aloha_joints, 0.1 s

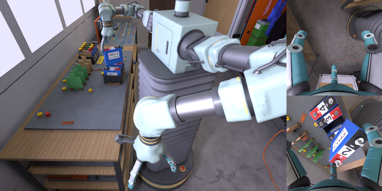R joints 103 94 -95 129 -127 119 77, 291 -452 284, 0 0 -100, -13 99 0, 142, tips 0 -112 126, 75 36 143, -66 35 147. L joints -24 115 2 126 -103 68 -68, 334 417 235, 0 0 -100, 0 -100 0, 142, tips 0 82 147, 71 -41 147, -71 -41 147. Torso joints 464. Base. Camera 438 640 729, -27 -72 -64, -94 34 1
[-0.420, 1.999, 0.033, 2.200, -1.798, 1.185, -1.194, 1.00, 0.000, 0.082, 0.147, 0.071, -0.041, 0.147, -0.071, -0.041, 0.147, 1.799, 1.645, -1.664, 2.249, -2.208, 2.077, 1.345, 1.00, 0.000, -0.112, 0.126, 0.075, 0.036, 0.143, -0.066, 0.035, 0.147, 0.464, 0.000, 0.000, 0.000]

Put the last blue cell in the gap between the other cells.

[-0.419, 1.998, 0.031, 2.200, -1.799, 1.185, -1.195, 1.00, 0.000, 0.082, 0.147, 0.071, -0.041, 0.147, -0.071, -0.041, 0.147, 1.799, 1.691, -1.662, 2.213, -2.218, 2.090, 1.479, 1.00, 0.000, -0.112, 0.126, 0.057, 0.033, 0.148, -0.044, 0.033, 0.150, 0.465, 0.000, 0.000, 0.000]
